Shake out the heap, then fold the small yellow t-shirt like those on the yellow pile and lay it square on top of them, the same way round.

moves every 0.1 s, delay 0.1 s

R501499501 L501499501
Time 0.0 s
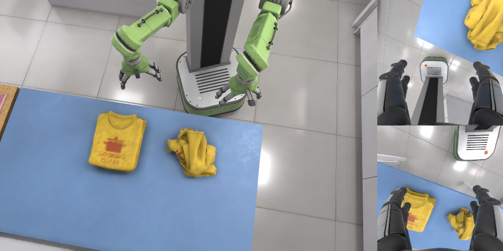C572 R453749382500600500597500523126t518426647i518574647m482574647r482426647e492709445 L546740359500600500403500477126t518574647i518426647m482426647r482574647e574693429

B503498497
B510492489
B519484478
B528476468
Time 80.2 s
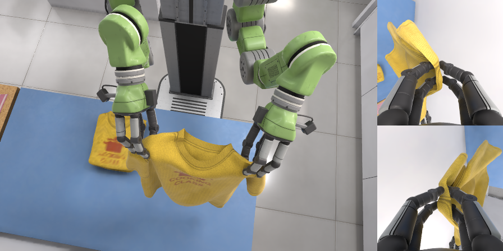C572 R474652289507557418538574555000t519502643i518512650m482505646r482492648e461685372 L536652278466557426517426435000t518503647i518488647m482494649r482509647e552685360

hold
hold
hold
hold
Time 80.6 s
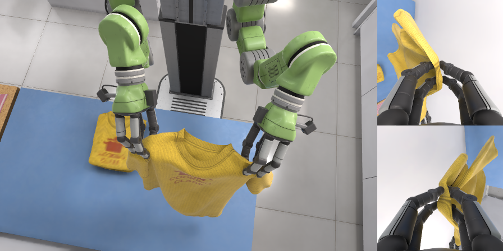C572 R474652289507557418538574555000t519502643i518512650m482505646r482492648e461685372 L536652278466557426517426435000t518503647i518488647m482494649r482509647e552685360

hold
hold
hold
hold
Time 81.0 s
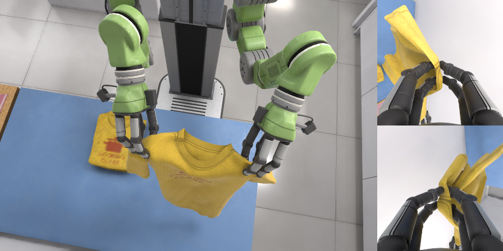C572 R474652289507557418538574555000t519501643i518512650m482505646r482492648e461685372 L536652278466557426517426435000t518503647i518488647m482494649r482509647e552685360

R501531522 L504531521
R502562542 L509562540499501500500
R501551539500499500500 L507551537
R499520519 L502518518
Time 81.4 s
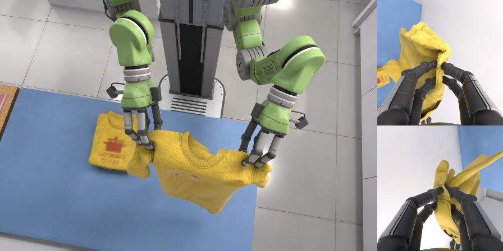C572 R475669301507557418538575555000t519501643i518513650m482506646r482492648e459701387 L539669290465556425517425436000t518503647i518488647m482494649r482509647e552701374

R497485488 L497484488
R494455460 L494455460502500500500
R492438450 L492441451
R492453465t498506496i500452471m500466478 L495461466
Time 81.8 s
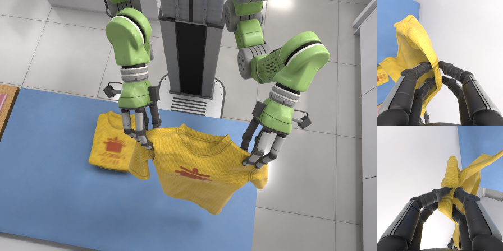C572 R474657291507559420538573557000t520515635i518523651m482507647r482493648e460688375 L537655279465558426516426434000t518502647i518487648m482493649r482507647e552686360

R494479490t498501501 L498488492i500539476
R498523522t498504499i500450471 L501525524
R501552546t498507498i500450470m500464477r500537475 L503551548
R503554549 L503552549
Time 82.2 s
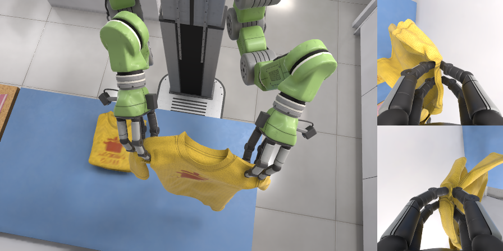C572 R474663294508558419538574556000t520509638i518518651m482507647r482493648e459695382 L538663283465557426517426435000t518502647i518487648m482494649r482507647e552694368

R502529529e498529524 L502528528
R500499498t498509497e502502491 L501499498r500467479
R498467466m500463477 L498468466
R494444449 L494445449
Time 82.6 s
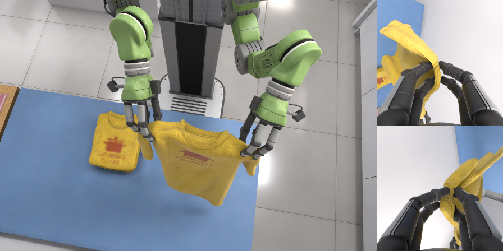C572 R474663298508557418538574555000t520511638i518519652m482507647r482493648e459696381 L538663286465557425516425436000t518502647i518487648m482493649r482506646e552695369

R493452460i500450469 L494452460
R495476485 L496475485
R500509518r500538475 L500509518
R505540545 L504540545
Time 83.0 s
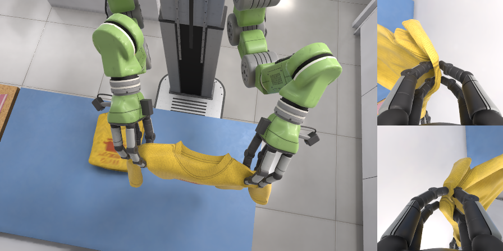C572 R473654287508558419538573557000t520509638i518519652m482506647r482493648e460686373 L537655275465558426516426434000t518502647i518487648m482493649r482506646e552685361

R508557554i500450469 L507557553
R505541536 L505541535
R501514507 L501514508e500513505
R497480475 L497481476
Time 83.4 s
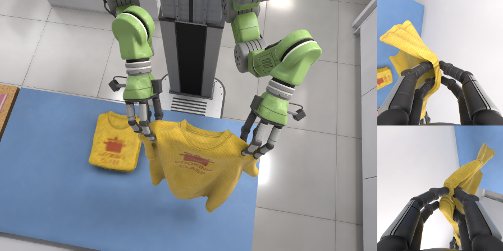C572 R475669303508556418538575555000t520510638i518519652m482506647r482493648e458702387 L539669292465556425517425436000t518502647i518487648m482493649r482506646e552701375

R493452454 L494452453
R492444454 L492444454
R494465477 L495465477
R497486500 L498485500
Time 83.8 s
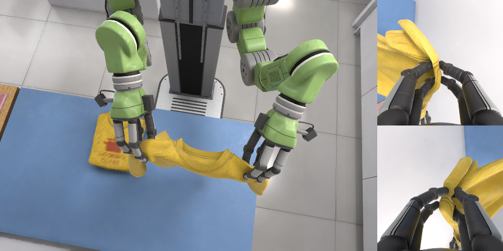C572 R472652285508559420537573557000t520509639i518518652m482506647r482493649e459683371 L536652273465558427516427434000t518502647i518487648m482493649r482506646e552682358

hold
hold
L499500502499500500500
hold
